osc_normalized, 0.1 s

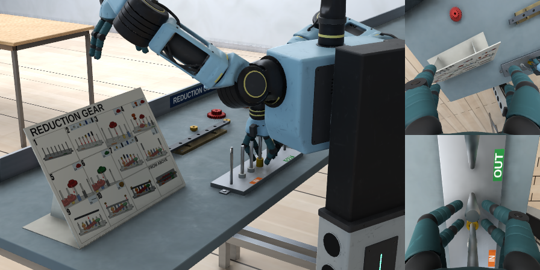R 343 -24 40, 7 -16 -98, -91 -42 1, 29, tips 19 -23 131, 19 22 131, -19 23 131, -19 -23 131. L 431 382 388, 0 0 -100, 0 -100 0, 112, tips 19 66 131, 19 -66 131, -19 -66 131, -19 66 131. Base. Camera -1076 1028 733, 81 -48 -34, -51 -86 0

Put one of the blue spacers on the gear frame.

[0.004, -0.004, 0.103, -0.009, -0.011, -0.013, 0.49, 0.000, 0.000, 0.000, 0.000, 0.000, 0.000, 0.000, 0.000, 0.000, 0.000, 0.000, 0.000, 0.000, 0.000, 0.000, 0.000, 0.000, 0.000, -1.00, 0.000, 0.000, 0.000, 0.000, 0.000, 0.000, 0.000, 0.000, 0.000, 0.000, 0.000, 0.000, 0.000, 0.000, 0.000]
